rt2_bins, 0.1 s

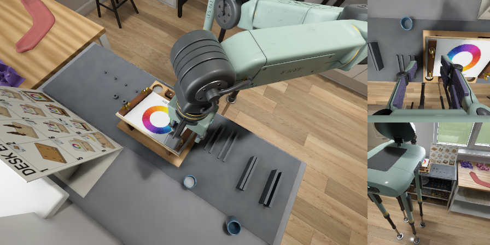R 670 112 958, -1 0 -100, 7 -100 0, 52. Base. Camera 807 169 1375, -34 -18 -92, -57 82 5

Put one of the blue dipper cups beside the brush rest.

0 134 134 127 128 128 166 144 128 128 128
